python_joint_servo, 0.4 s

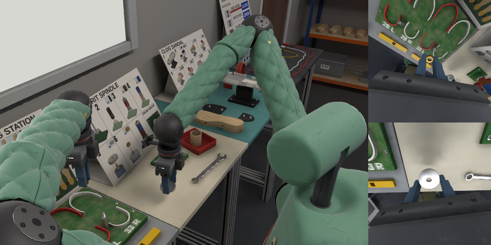R joints -34 134 48 140 117 -67 74, 482 -176 925, 0 0 -100, 0 -100 0, 48. L joints 141 30 -118 111 -50 78 80, 630 47 1076, 0 0 -100, 24 -97 0, 16. Torso joints 455. Camera 144 668 1681, 28 -82 -50, -94 -33 1
right.servo_j([-0.595, 2.339, 0.841, 2.438, 2.041, -1.168, 1.294])
right.gripper.move(0.048)
left.servo_j([2.458, 0.525, -2.068, 1.942, -0.867, 1.361, 1.392])
left.gripper.move(0.016)
torso.move(0.455)

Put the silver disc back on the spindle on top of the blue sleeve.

right.servo_j([-0.483, 2.278, 0.911, 2.344, 2.206, -1.346, 1.175])
right.gripper.move(0.038)
left.servo_j([2.456, 0.524, -2.068, 1.941, -0.868, 1.360, 1.392])
left.gripper.move(0.009)
